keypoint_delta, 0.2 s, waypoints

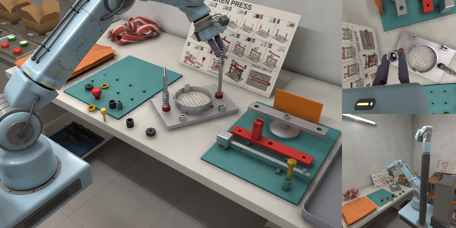R 145 537 1069, 46 82 -35, -62 0 -79, 20. Base. Camera 1580, -1 59 81, 100 2 0

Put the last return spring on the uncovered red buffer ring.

R500523500487500484513500516
